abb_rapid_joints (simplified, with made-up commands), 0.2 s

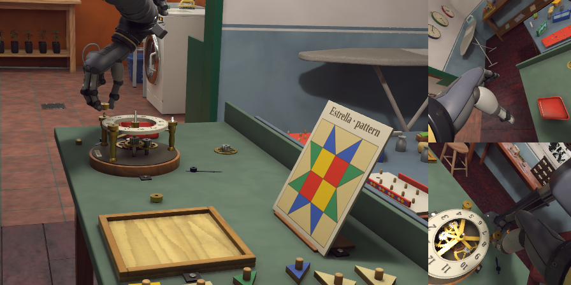R joints 96 43 -111 96 119 -98 -135, 421 -236 923, 0 0 -100, -100 -8 0, 15, tips 16 32 124, 24 63 124, 6 61 125, -11 43 56, -22 42 51. L joints 85 6 -61 77 43 -98 57, 630 -25 1109, 0 0 -100, -100 0 0, 96, tips 15 12 123, 21 -106 124, 4 -106 125, -13 -107 122, -28 -104 102. Torso joints 691. Base. Camera -136 -1465 1230, 55 79 -28, 83 -56 5
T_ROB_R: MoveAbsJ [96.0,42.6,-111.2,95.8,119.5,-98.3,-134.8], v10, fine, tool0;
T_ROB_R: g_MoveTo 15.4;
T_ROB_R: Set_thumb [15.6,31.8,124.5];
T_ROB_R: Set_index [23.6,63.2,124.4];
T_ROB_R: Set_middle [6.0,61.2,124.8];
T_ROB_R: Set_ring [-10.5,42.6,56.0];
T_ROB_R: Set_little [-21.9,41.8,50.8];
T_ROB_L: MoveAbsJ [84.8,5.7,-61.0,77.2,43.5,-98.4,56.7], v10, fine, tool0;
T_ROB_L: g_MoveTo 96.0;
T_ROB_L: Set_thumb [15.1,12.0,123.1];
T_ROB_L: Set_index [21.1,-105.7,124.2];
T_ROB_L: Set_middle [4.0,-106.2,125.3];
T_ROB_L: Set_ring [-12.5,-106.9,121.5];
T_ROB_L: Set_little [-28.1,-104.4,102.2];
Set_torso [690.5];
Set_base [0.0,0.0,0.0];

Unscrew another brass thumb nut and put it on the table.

T_ROB_R: MoveAbsJ [96.8,44.7,-110.5,96.3,121.1,-98.2,-131.8], v60, fine, tool0;
T_ROB_R: g_MoveTo 0.4;
T_ROB_R: Set_thumb [15.7,43.2,121.3];
T_ROB_R: Set_index [22.7,57.5,122.7];
T_ROB_R: Set_middle [5.9,55.4,122.6];
T_ROB_R: Set_ring [-10.7,42.9,55.6];
T_ROB_R: Set_little [-21.5,41.8,50.8];
T_ROB_L: MoveAbsJ [84.9,5.7,-61.0,77.3,43.5,-98.5,56.8], v10, fine, tool0;
Set_base [0.2,0.0,0.0];
